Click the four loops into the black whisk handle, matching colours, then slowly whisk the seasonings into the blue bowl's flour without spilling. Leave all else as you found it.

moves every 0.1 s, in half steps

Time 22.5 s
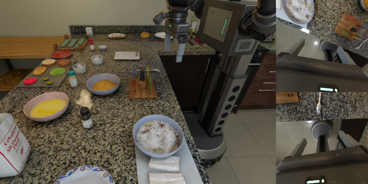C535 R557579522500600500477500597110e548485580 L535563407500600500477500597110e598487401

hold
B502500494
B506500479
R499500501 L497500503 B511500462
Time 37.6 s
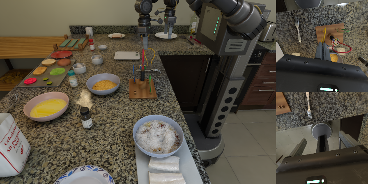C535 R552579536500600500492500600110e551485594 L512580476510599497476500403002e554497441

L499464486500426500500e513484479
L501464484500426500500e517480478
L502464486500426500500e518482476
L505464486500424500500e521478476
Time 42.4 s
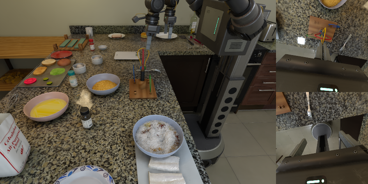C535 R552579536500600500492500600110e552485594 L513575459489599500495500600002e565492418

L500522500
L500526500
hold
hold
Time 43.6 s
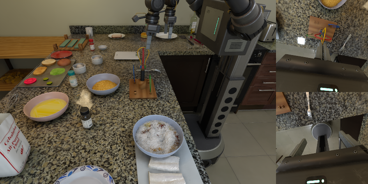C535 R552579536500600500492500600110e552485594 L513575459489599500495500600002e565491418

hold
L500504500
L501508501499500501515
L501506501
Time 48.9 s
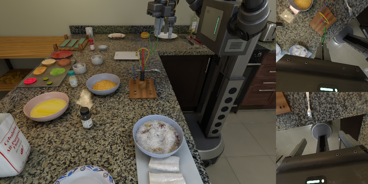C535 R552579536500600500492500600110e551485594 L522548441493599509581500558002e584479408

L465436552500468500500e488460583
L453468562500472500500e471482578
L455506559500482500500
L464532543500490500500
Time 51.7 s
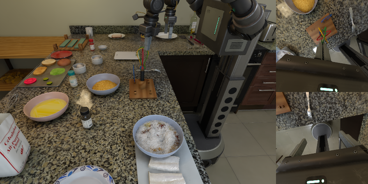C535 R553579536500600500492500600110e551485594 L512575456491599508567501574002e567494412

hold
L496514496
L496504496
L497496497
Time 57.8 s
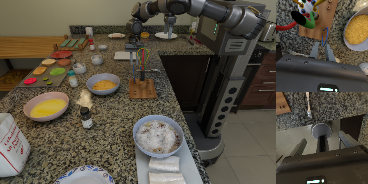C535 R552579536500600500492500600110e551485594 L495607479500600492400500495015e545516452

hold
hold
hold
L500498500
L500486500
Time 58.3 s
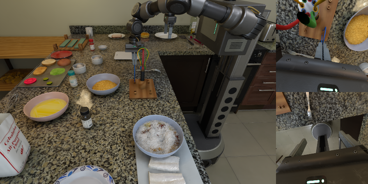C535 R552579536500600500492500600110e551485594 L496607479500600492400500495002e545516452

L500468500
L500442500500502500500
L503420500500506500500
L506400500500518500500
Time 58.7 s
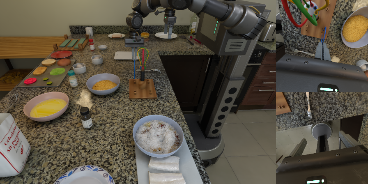C535 R552579536500600500492500600110e551485594 L495597479500600493400500497002e547509453

L507388501500530500500
L508380500500536500500
L508378500501538499500
L508378497500540500500
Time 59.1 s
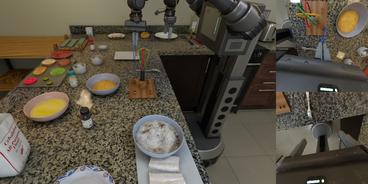C535 R552579536500600500492500600110e551485594 L497574479498600493402499520002e555494455

L508382497499540499500
L510380495499540499500
L512384492500540500500
L520390480500538500500
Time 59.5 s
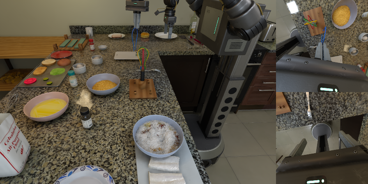C535 R552579536501600500492500600110e551485594 L499550478496600494411500546002e565482461

L532408464500536500500
L546440445500532500500
L556474434500526500500
L549510439501518499500
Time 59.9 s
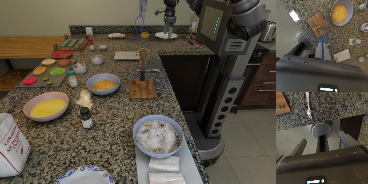C535 R552579536500600500492500600110e551485594 L507537469495600495424499565002e576471453

L534534456
L516560479
L504576496499500499500
L500584503
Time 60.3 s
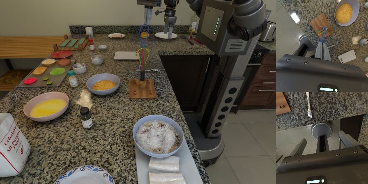C535 R552579536500600500492500600110e551485594 L512547463495600495426500568002e576472441

L499580501
L501566499
L501548499
L501526499
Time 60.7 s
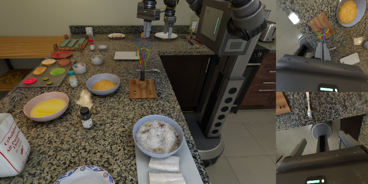C535 R552579536500600500492500600110e551485594 L512561463495600495426500568002e571477436

hold
L500500503
hold
hold
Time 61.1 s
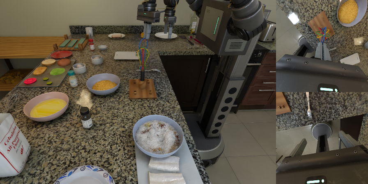C535 R552579536500600500492500600110e551485594 L512562463495600495426500568002e570478436

L500510500
L500520500
L499528501499498501500
L499530501
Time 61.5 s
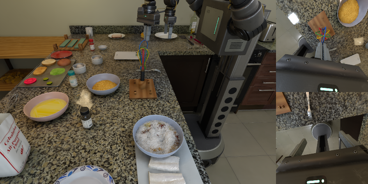C535 R552579536500600500492500600110e551485594 L511566463495600495426500567002e569479435

L500528500
L501522499
L501518499
L500520500
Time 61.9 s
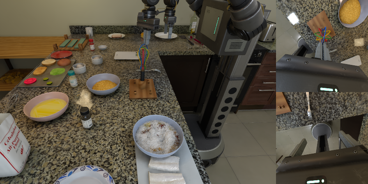C535 R552579536500600500492500600110e551485594 L511571463495600494426500567002e567482434

L500522500
L500522500
L500520500
L500526500501500499500
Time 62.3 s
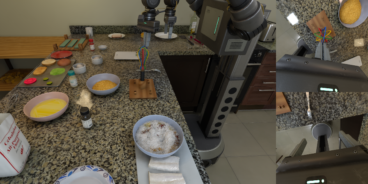C535 R553579536500600500492500600110e551485594 L512573464494600494426499567002e566483433

L500526497
hold
L497516495
L497504495
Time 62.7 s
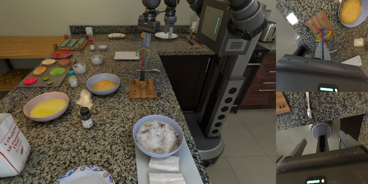C535 R553579536500600500492500600110e551485594 L512573464494600495426499567002e566483433

L498496496
L500490497
L500490500
hold
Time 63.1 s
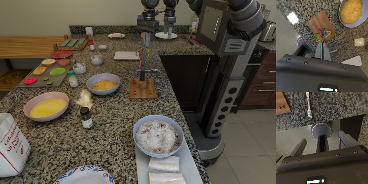C535 R552579536501600500492500600110e551485594 L511572463495600495426500567002e566483433

hold
hold
hold
L499504499
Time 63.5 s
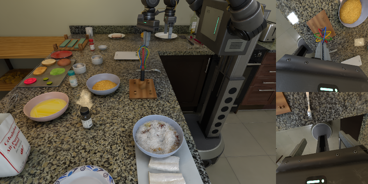C535 R552579536500600500492500600110e551485594 L511572463495600495426500567002e566482433

L501508499500500500515
hold
L501502501
hold
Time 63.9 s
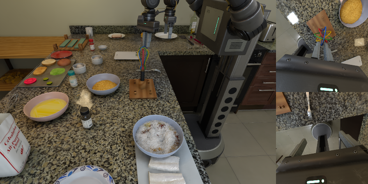C535 R552579536500600500492500600110e551485594 L511573463495600495426500567017e566483433

L501500501501500499540
L509492502508492494540
L519482503516480488531
L539478508529464480500
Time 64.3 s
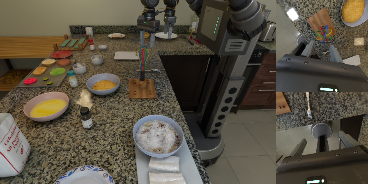C535 R552579536500600500492500600110e551485594 L513572464499600500422499563060e567483431

L556482510541454475500
L564494509550446474500
L563506505555440477500
L555520501556438483500
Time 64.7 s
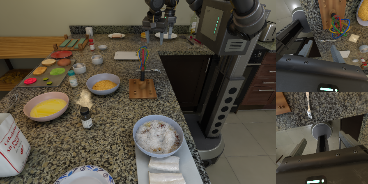C535 R552579536500600500492500600110e551485594 L524570466509594532405499531062e571493406

L544532499556438488500
L534544498558436495500
L521552495557436502500
L508562488556434510500
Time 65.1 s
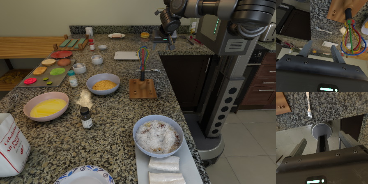C535 R552579536500600500492500600110e551485594 L531578465491575566401499488062e585518377

L496572486553434515500e596626419
L482582484551434521500
L471586482550434525500
L459586480544436529500
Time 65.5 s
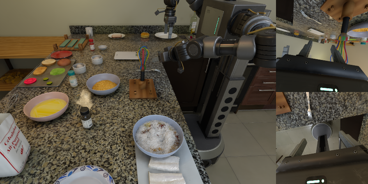C535 R552579536500600500492500600110e551485594 L528593463452546575416499446062e601542365

L453586477539438532500
L446588479533440535500
L439588481529440539500e445664561
L447574485523446534500
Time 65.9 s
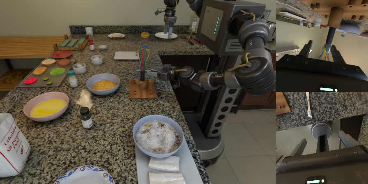C535 R552579536500600500492500600110e551485594 L517609459418514556444499417062e597569370

L461554490514460526500
L478528494508474515500
hold
L500502500
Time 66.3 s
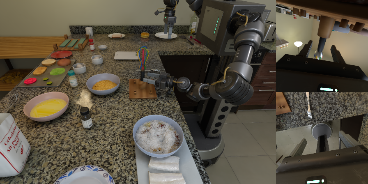C535 R552579536500600500492500600110e552485594 L512616457408500539461500408062e593585379

hold
hold
hold
hold
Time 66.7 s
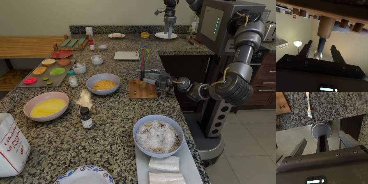C535 R552579536500600500492500600110e552485594 L512617457408500539461500408062e593586380

hold
hold
R500492497493498502500 L488500508500500500487
R498482496483496504500 L474500514
R498470496471492506500 L459500519
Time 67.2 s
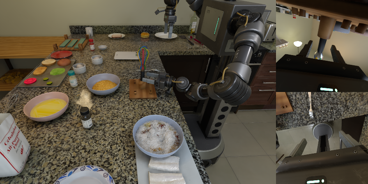C535 R552578535499600495491505599110e552485598 L510617458408500539461500408055e591586381

R498460496462488506500 L453500523
R500452492455486511500 L457498521
R498446487451486513500 L467498516500500500460
R499448489453488514500 L482500505500500500460
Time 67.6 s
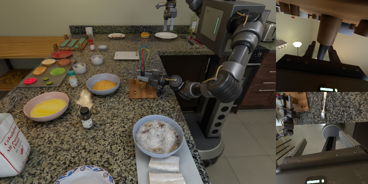C535 R552569534494594467481531593110e556490618 L502616462408500539461500408035e585587385

R499450489457488512500e527536593 L494498500500500500465
R500462492468492509500 L500482500
R500474494478494507500 L500464500e494474489
R500488497 L500442500
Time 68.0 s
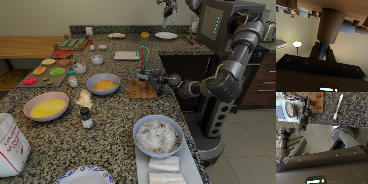C535 R551561532490583445473551582110e560496632 L501613462408500539461500408023e585585384

L501434499
L502424494503500500500
R501500499 L503424487508498497500
L504430469525494490500
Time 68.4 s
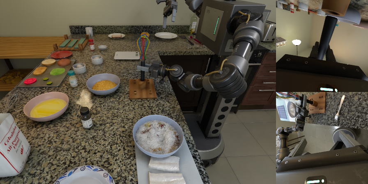C535 R551560532490582444472552581110e560496633 L501599461408500538462503408023e585577380

L504440450544492483500e526458467
L508452434558488480500e536464465
L508462424565486478500e543470466
L510474423568486478500e546474469
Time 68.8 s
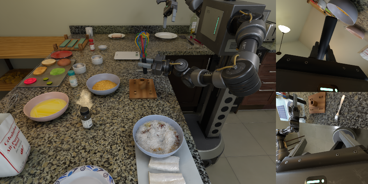C535 R551560532490582444472552581110e560496633 L502589450405500531471540413023e592570373

L508476419571484480500e546472469
L508480419573484482500
L508482419571484483500
L508480419571484486500
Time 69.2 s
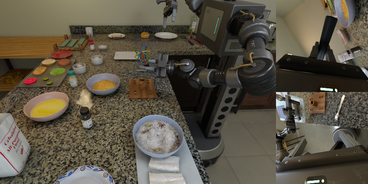C535 R551560532490582444472552581110e560496633 L504585433402500521488580441023e602564367

L510480420570486487500
L511480419573486490500
L509480417572484492500
L509482417573484493500
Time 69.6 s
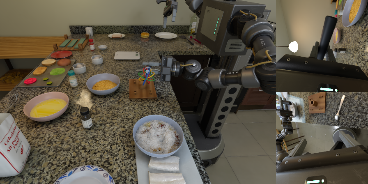C535 R551560532490582444472552581110e560496633 L506582417401500511498599486023e612560363

L509482417573484496500
L510482420572484497500
L511480419574484499500
L511478419574484501500
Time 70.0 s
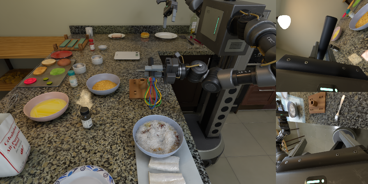C535 R551560532490582444472552581110e560496633 L507578401400500500500594535022e621556361

L511480419572486503500
L510482420573486506500
L511480419574484507500
L511482419573484509500
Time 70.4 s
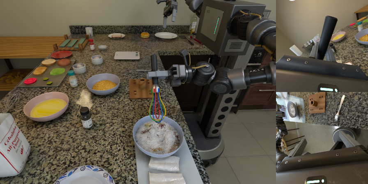C535 R551560532490582444472552581110e560496633 L509574385401500489492564576022e628552359

L511480416571484510500
L511482419570486512500
L511484421569486513500
L511492419556488512500
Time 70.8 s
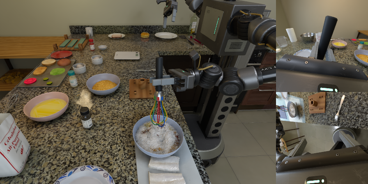C535 R551560532490582444472552581110e560496633 L511571368402500479479520596022e635549359

L511500424539490510500
L510514444522494506500
L504524471
L501520490
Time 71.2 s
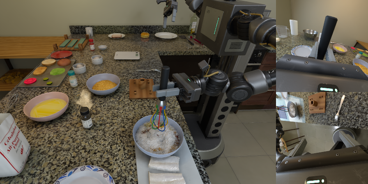C535 R551560532490582444472551581110e560496633 L513573356403500475475501597022e637548359

hold
hold
L500498503
hold
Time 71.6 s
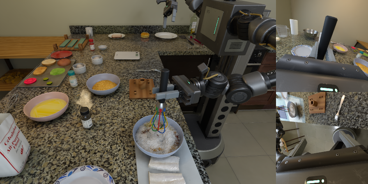C535 R551560532490582444472552581110e560496633 L513574356403500474474501597022e636548359

L501508501
L500524500
L500538500
L500544500
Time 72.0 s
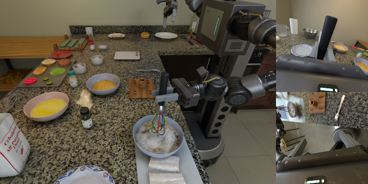C535 R551560532490582444472552581110e560496633 L513578356403500475475501597022e635550359

L500544500
L501544501
L500540497
L495536490
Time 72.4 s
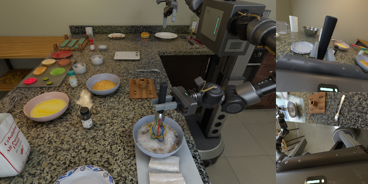C535 R551560532490582444472551581110e560496633 L513587356403500475475501597022e631553359

L500524479
L515512465
L534500468
L550496483
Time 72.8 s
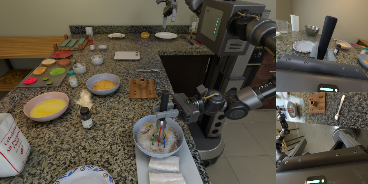C535 R551560532490582444472552581110e560496633 L515590351403500475475501597022e632553359

L554494505500500500500
L548492527
L532492545
L516494554
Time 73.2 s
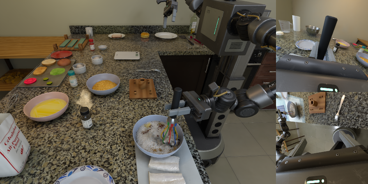C535 R551560532490582444472551581110e560496633 L525589354403500474474501597022e638550359

L496496558
L479498556
L465500549
L454498539
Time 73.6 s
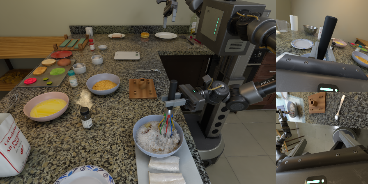C535 R551560532490582444472551581110e560496633 L522589365403500475475501597022e634553359

L446498527
L443498513
L442498499
L445500486
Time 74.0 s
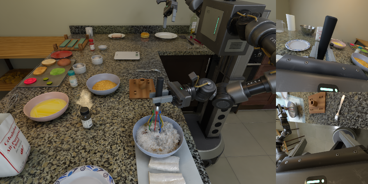C535 R551560532490582444472551581110e560496633 L511589368403500475475501597022e626557360

L449500473e469504505
L457500461e473496503
L467498452e483494501
L478500446e494498500
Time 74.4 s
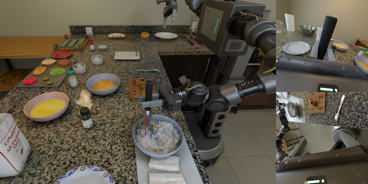C535 R551560532490582444472551581110e560496633 L502589362403500475475501597022e621558361

L492498442
L508500440500500500500
L524498443
L534500450
